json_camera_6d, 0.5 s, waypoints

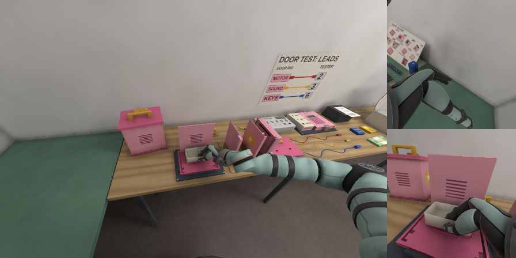R 29 131 582, -69 55 48, -8 -71 70, 0, tips 13 33 105, 21 43 106, 5 44 105. L -485 4 153, -60 -6 80, 56 -75 36, 81, tips 13 10 103, 18 -89 104, 3 -89 105. Base. Head -10 32. Camera 529, 3 -75 -66
{"right": {"position": [0.029, 0.131, 0.582], "rotation": [-0.721, -0.441, -0.533, -0.083, -0.710, 0.699], "gripper": 0.000, "thumb": [0.013, 0.033, 0.105], "index": [0.021, 0.043, 0.106], "middle": [0.005, 0.044, 0.105]}, "left": {"position": [-0.485, 0.004, 0.153], "rotation": [-0.574, -0.663, -0.481, 0.557, -0.747, 0.364], "gripper": 0.081, "thumb": [0.013, 0.010, 0.103], "index": [0.018, -0.089, 0.104], "middle": [0.003, -0.089, 0.105]}, "base": [0.000, 0.000, 0.000], "head": [-0.174, 0.557]}

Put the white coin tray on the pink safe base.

{"right": {"position": [0.030, 0.136, 0.586], "rotation": [-0.721, -0.441, -0.534, -0.083, -0.711, 0.699], "gripper": 0.000, "thumb": [0.015, 0.043, 0.101], "index": [0.018, 0.037, 0.104], "middle": [0.005, 0.039, 0.103]}, "left": {"position": [-0.485, 0.004, 0.153], "rotation": [-0.574, -0.662, -0.481, 0.557, -0.747, 0.363], "gripper": 0.081, "thumb": [0.013, 0.010, 0.103], "index": [0.018, -0.089, 0.104], "middle": [0.003, -0.089, 0.105]}, "base": [0.000, 0.000, 0.000], "head": [-0.174, 0.557]}
